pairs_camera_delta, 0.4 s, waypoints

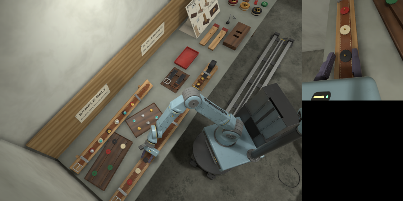R -52 367 1351, -44 88 19, -83 -48 28, 45. Base. Camera 1419, -5 -44 -89

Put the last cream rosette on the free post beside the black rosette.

position x=-119 y=-75 z=+22 rotation rx=+5.1 ry=+10.7 rz=+12.9 | base forward=+0 left=+0 turn_left=+0.0
